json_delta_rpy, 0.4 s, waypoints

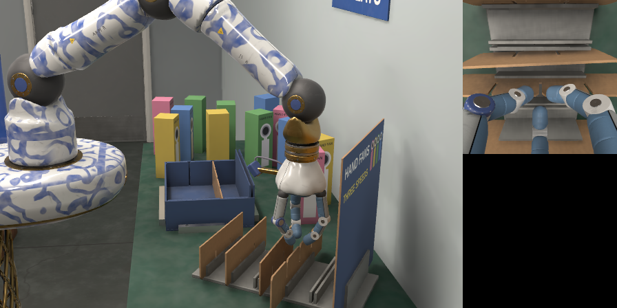R 536 -302 95, 0 0 -100, 92 39 0, 18, tips 0 -17 147, 15 9 147, -15 9 147. Base. Camera 244 -1251 569, 17 94 -31, 98 -17 0

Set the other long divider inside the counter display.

{"arm": {"position": {"x": 0.2, "y": -0.1, "z": -20.8}, "thumb": {"thumb_x": 0.0, "thumb_y": -0.1, "thumb_z": 0.3}, "index": {"index_x": 0.9, "index_y": 0.8, "index_z": 0.0}, "middle": {"middle_x": -0.2, "middle_y": -0.4, "middle_z": 0.3}}, "base": {"forward": -0.1, "left": 0.0, "turn_left": 0.0}}
